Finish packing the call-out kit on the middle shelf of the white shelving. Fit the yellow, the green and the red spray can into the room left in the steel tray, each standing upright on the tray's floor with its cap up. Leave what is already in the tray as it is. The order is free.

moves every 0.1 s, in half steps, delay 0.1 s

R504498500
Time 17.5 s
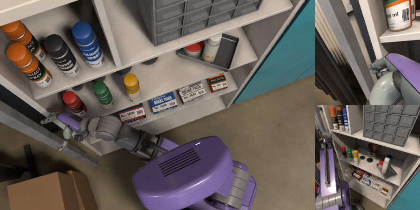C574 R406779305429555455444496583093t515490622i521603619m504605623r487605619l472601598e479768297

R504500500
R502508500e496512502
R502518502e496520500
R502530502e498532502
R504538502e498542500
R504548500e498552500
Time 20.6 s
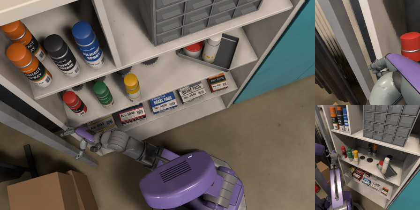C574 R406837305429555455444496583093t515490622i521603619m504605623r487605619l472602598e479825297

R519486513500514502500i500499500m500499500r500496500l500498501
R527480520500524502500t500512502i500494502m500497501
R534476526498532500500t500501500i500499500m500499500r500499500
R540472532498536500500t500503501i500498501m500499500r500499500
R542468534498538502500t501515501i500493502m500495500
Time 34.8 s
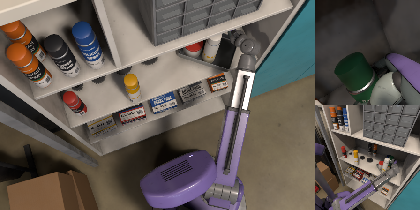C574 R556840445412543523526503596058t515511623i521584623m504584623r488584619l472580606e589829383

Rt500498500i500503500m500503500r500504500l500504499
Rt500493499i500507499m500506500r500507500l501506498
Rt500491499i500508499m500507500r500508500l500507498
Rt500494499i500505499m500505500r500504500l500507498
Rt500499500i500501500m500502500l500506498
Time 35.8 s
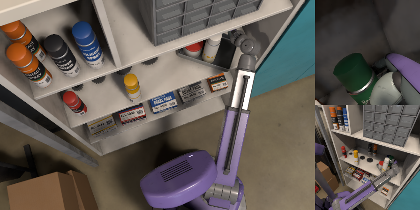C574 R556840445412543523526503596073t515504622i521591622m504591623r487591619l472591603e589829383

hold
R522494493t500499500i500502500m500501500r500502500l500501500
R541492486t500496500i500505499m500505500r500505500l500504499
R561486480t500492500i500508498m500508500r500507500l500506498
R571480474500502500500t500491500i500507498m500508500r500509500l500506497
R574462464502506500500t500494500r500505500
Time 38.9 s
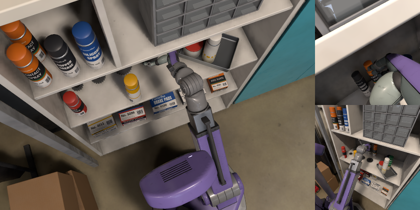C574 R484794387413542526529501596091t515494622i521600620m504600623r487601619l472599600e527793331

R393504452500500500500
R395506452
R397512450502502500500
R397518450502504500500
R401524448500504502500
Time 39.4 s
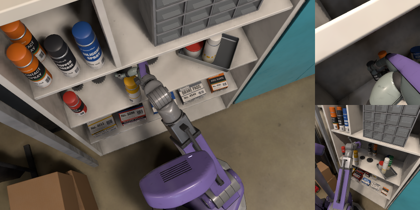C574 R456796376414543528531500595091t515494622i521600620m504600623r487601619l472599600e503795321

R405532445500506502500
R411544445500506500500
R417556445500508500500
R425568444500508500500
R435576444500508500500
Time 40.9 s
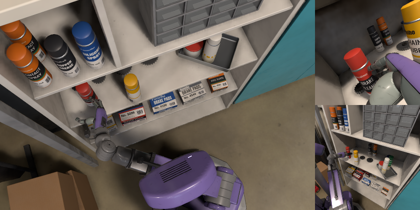C574 R417842345421542544549500587091t515494622i521600620m504601623r487601619l472599600e468833291

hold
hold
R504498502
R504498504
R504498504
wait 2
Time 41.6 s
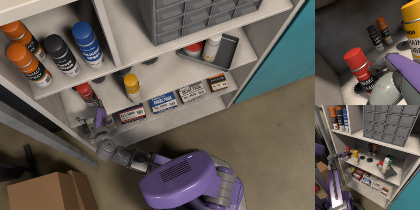C574 R418842346421542544549500587091t515494622i521600620m504601623r487601619l472599600e468833292

R522498507500502500500
R541498516500504500500
R550500535500502500500
R547500551
R541498558500498500500
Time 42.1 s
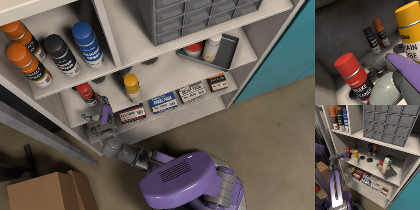C574 R425842350421542545550500587091t515494622i521600620m504601623r487601619l472599600e473834294

R535498548500498500500
R522498529
hold
hold
hold
hold
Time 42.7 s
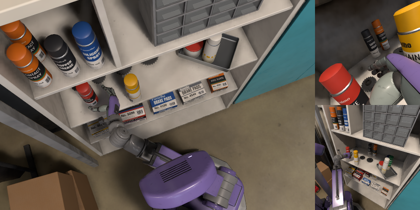C574 R430842358421542544549500587091t515494622i521600620m504601623r487601619l472599600e479834302

R488504507t500501500i500498501m500499500r500498500l500499501
R475508513t500504500i500496501m500496500r500495500l500497502
R465510520i500496501
R463510522t500505500i500496501m500496500r500495500l500496502
R461510522t500505500m500496500r500495500l500496502
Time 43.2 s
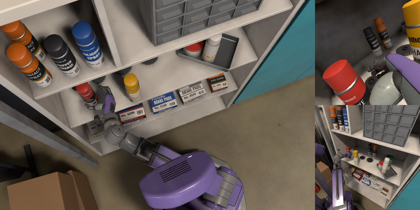C574 R424844362421542544549500587083t515498622i521596621m504597623r487596620l472595602e473835305

R461506522t500505500m500496500r500495500l500496502
R467504520t500504500i500498501m500496500r500495500l500496502
R475504515t500504500i500498501m500496500r500495500l500496502
R488502509t500504500i500497501m500496500r500495500l500496501
Ri500496501m500496500r500495500l500496501
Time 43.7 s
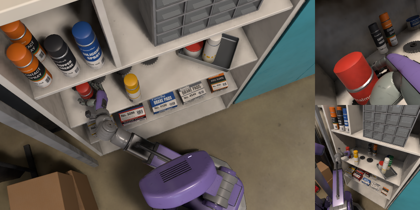C574 R416846366421542544549500587072t515504622i521592622m504591623r487588620l472589604e465836309

Rt500503500i500495501m500496500r500495500l500497501
Rt500503500i500495501m500495500r500495500l500501500
Rt500503500i500495500m500495500r500495500l500501500
Rt500503500i500498500m500495500r500495500l500498501
Rt500503500i500502500m500495500r500495500l500496501
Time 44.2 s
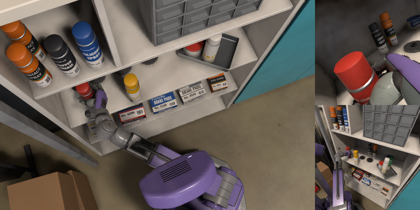C574 R416846366421542544549500587061t515509622i521586623m504584623r487582620l472587605e465836309

Rt500504500m500495500r500501500l500496501
Rt500499500m500498500r500501500l500496501
Rt501513499i500491501m500496499r500498500l500496501
Rt502527495i500482500m500492498r500496500
Rt503538489i499477499m500488497r500495499
Ri499480499r500494499
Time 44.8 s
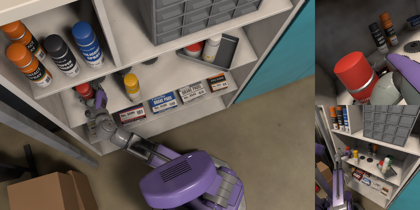C574 R416846366421542544549500587055t516512622i521584623m504582623r487582620l472580607e465836309

Rt502537488m500487497l500498500
Rt502537489r501494500
Rl500499500
Ri500481498
R500496498
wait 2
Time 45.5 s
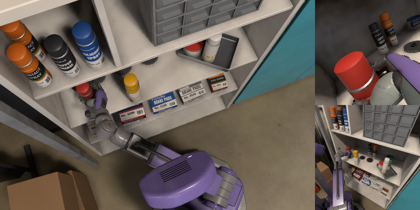C574 R416846366421543544549500587053t516513623i520581623m504581623r487581619l472579607e465836309

Rt502537488i500484499
hold
hold
R504478506
R507458518500502502500
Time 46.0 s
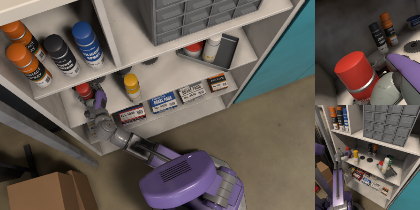C574 R416846366421543544549500587053t516513623i520582623m504582623r487582619l472579607e465836309

R514440539500506500500
R521430559500510500500
R526424573502514500500
R531426582502516502500
R537434586500518500500
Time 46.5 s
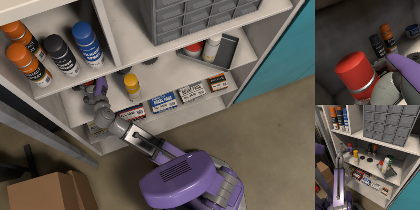C574 R420830379424542550555500583053t516513622i520582623m504582623r487582620l472579607e464824317

R543436588500518500500
R551442587500518500500
R559446585502518502500t501536488i500483499
R571454578502518502500
R580462571502520500500
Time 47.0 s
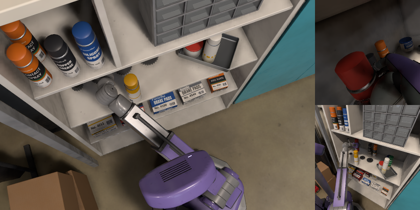C574 R432816402433542561567500574053t515513622i520582623m504582623r487582620l472579607e466810334

R592472561500520500500
R601480550500518500500
R608490534500518500500
R611496522500518500500
R615500509502518500500
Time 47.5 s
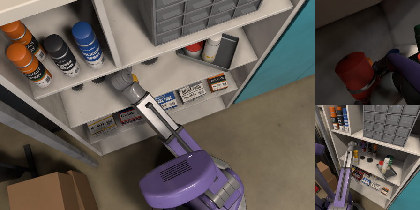C574 R456811415443542570578500563053t515513622i520582623m504582623r487582620l472579607e479806345

R616504499502518500500
R613506487500518500500
R613504479500520500500
R613502471500520500500
R612500465500520500500
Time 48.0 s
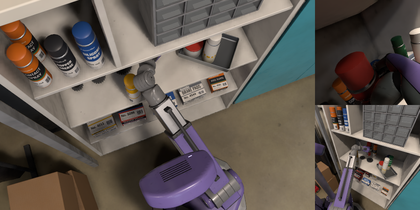C574 R488813413455542579587500549053t515513622i520582623m504582623r487582620l472579607e501809341

R610500462500520500500
R610496460500520500500
R608494458500520500500
R608490460498522498500
R608488460498522498500
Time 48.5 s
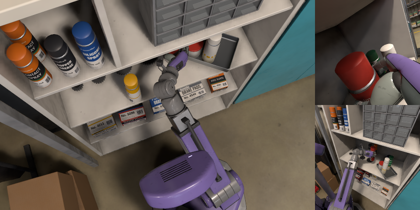C574 R516812403469542585594500534053t515513622i520582623m504582623r487582620l472579607e517810333

R610482462500520500500
R608480466500518500500
R609476472500520500500
R611472480500518500500
R609468488500516500500
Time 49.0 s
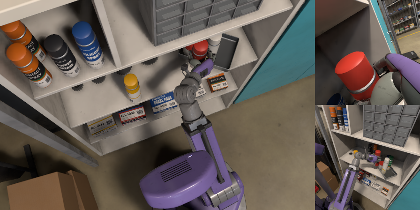C574 R544808396483542589598500518053t515513622i520582623m504582623r487582620l472579607e533807328

R612470498500514500500
R613476507500510500500
R613488521
R610502532500498498500
R603522544502490498500
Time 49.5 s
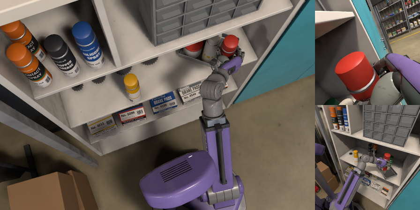C574 R569804398488542590599501513053t515513622i520582623m504582623r487582620l472579607e549803330

R595540551502482500500
R583558555500476500500
R575568558500472500500
R563576556500472500500
R555578555500472500500
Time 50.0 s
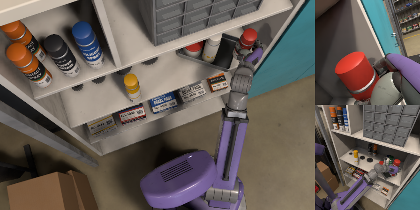C574 R590817412472542586595500531053t515513622i520582623m504582623r487582620l472579607e573813338

R543568546500474500500
R530552534502480500500
R517530517
R506512506500496500500
hold
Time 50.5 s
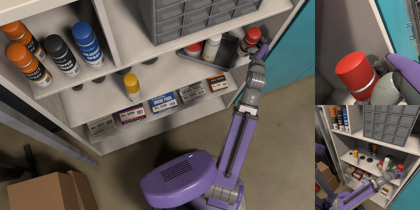C574 R597831421458542580588500547053t514513622i520582623m504582623r487582620l472579607e588825345

R500496498
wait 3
R500498496
hold
R500498498
hold
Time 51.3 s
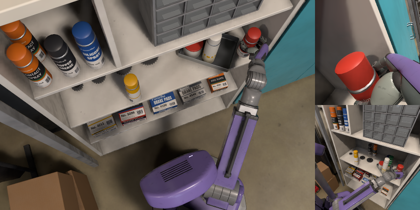C574 R597831421457542580588500547053t514513622i520582623m504582623r487582620l472579607e588825345

hold
hold
R484496509500492500500
R467496524498484500500
R452498539496478500500
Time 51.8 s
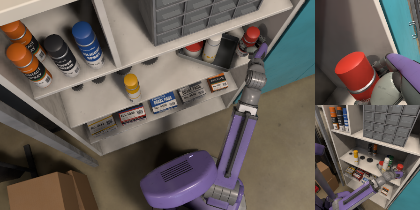C574 R595831422455542579587500550053t514513622i520582623m504582623r487582620l472579607e588825346

R443498545496472500500
R437502550496470500500
R437506548498470500500t503536488m501487498r499493499
R444518541498472500500
R456530533498478500500
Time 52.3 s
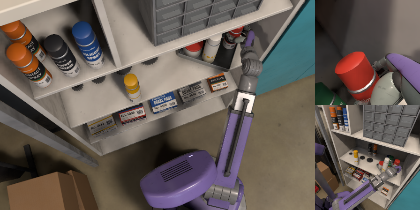C574 R579833434438545564573502569053t515514622i520582623m504582623r487582619l472579607e586824358

R473538520498488500500
R488540507
R496534498
R500528496
R502520498
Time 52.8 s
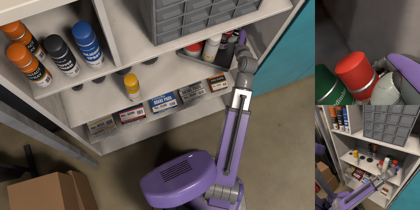C574 R574843438433545559567502574053t515514622i520582623m504582623r486582619l472579607e585832364

R502514498
R502506498
hold
hold
R502496498
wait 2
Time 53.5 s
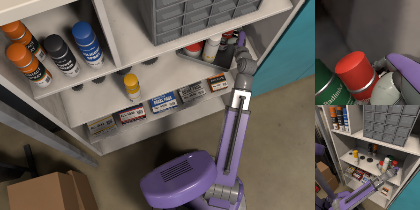C574 R574845438433546559567502574053t515514622i521582623m504582623r486582619l472579607e585834363

hold
R500498498t501531490i500485499m500488498r501494500l500499500
Rt500514498i500494500m500495500r500498500l500500501
R502498498t500499500i500501500m500501500r500501500
Rl500501500
Ri500501500m500501500r500501500l500502500
Rt500500499m500501500r500501500
Rt500499500i500502500m500502500r500502500l500503499
Rt500494500i500506500m500506500r500506500l500506499
